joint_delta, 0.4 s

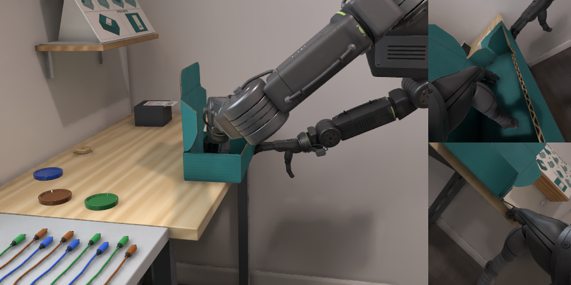R joints -20 33 -16 97 13 -1 12, 413 -234 725, 47 15 -87, 82 28 50, 81, tips 13 -31 89, 18 110 90, 4 109 92, -11 111 87, -26 105 69. L joints 47 24 -77 87 49 -43 -1, 488 -21 793, 6 0 -100, -46 89 -3, 81, tips 13 11 102, 18 -89 104, 3 -91 105, -11 -90 102, -24 -88 86. Torso joints 760. Base. Camera 20 1153 1221, 37 -89 -28, -93 -37 -3

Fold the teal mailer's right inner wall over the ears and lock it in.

R543651472659606241545500t500500499m500501498l500500501 L497494496484504504494493t501495502i500500500m500503501r500500500l500500500 B500500500
